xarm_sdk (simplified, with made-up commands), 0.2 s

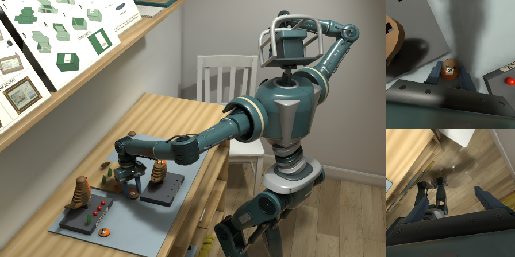R 287 -302 1187, 0 0 -100, 0 -100 0, 110. L 262 604 873, -22 3 -98, 14 99 0, 40. Base. Camera -827 1312 1979, 62 -58 -53, -68 -74 2
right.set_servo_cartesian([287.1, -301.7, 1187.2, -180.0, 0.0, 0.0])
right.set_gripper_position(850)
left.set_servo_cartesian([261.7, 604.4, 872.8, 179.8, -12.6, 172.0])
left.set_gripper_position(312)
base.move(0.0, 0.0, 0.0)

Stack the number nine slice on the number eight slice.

right.set_servo_cartesian([287.1, -301.8, 1187.2, -180.0, 0.0, 0.0])
left.set_servo_cartesian([261.7, 604.4, 887.8, 179.8, -12.6, 172.0])
left.set_gripper_position(236)
base.move(0.1, 0.0, 0.0)
